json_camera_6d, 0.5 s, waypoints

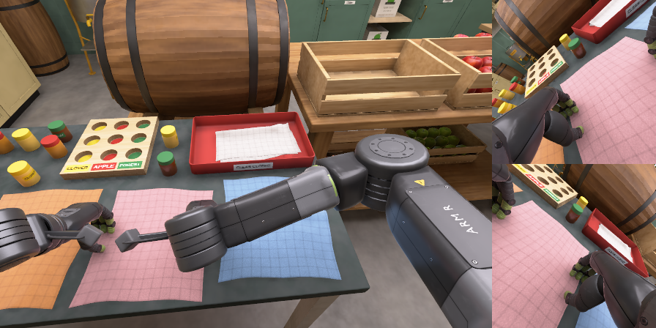R -100 161 538, -3 70 72, -12 -71 69, 31, tips 15 24 124, 21 69 125, 4 71 125, -13 70 122, -27 72 109. L -314 164 535, 2 70 72, 3 72 -70, 28, tips 15 -26 124, 21 -68 125, 4 -70 125, -13 -71 122, -28 -72 109. Base. Head -3 42. Camera 518, 1 -69 -73
{"right": {"position": [-0.100, 0.161, 0.538], "rotation": [-0.992, 0.068, -0.103, -0.121, -0.712, 0.692], "gripper": 0.031, "thumb": [0.015, 0.024, 0.124], "index": [0.021, 0.069, 0.125], "middle": [0.004, 0.071, 0.125], "ring": [-0.013, 0.070, 0.122], "little": [-0.027, 0.072, 0.109]}, "left": {"position": [-0.314, 0.164, 0.535], "rotation": [0.999, -0.036, 0.011, 0.034, 0.717, -0.697], "gripper": 0.028, "thumb": [0.015, -0.026, 0.124], "index": [0.021, -0.068, 0.125], "middle": [0.004, -0.070, 0.125], "ring": [-0.013, -0.071, 0.122], "little": [-0.028, -0.072, 0.109]}, "base": [0.000, 0.000, 0.000], "head": [-0.052, 0.734]}

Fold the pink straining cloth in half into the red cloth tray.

{"right": {"position": [-0.100, 0.161, 0.538], "rotation": [-0.992, 0.065, -0.107, -0.121, -0.713, 0.691], "gripper": 0.032, "thumb": [0.015, 0.023, 0.124], "index": [0.021, 0.070, 0.125], "middle": [0.004, 0.070, 0.125], "ring": [-0.013, 0.071, 0.122], "little": [-0.027, 0.072, 0.109]}, "left": {"position": [-0.314, 0.164, 0.535], "rotation": [0.999, -0.032, 0.007, 0.028, 0.718, -0.696], "gripper": 0.031, "thumb": [0.015, -0.024, 0.125], "index": [0.021, -0.070, 0.125], "middle": [0.004, -0.070, 0.126], "ring": [-0.012, -0.071, 0.122], "little": [-0.028, -0.071, 0.109]}, "base": [0.000, -0.001, 0.000], "head": [-0.043, 0.735]}
